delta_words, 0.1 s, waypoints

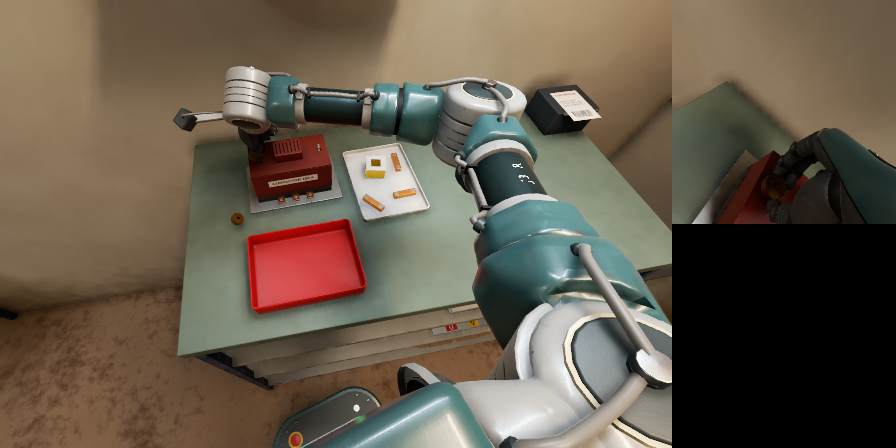R -169 485 491, 1 100 -2, -28 2 96, 18, tips 15 31 124, 24 66 126, 6 61 124, -10 41 62, -21 39 56. Base. Head -24 57. Camera 604, 0 84 54, 100 0 0

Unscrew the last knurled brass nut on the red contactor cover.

R left 1 near 2 tipnear 1 ccw 44 tipleft 1 close 16t501507498i499489497m500497499r500501496l500501497 B500500500 E502498
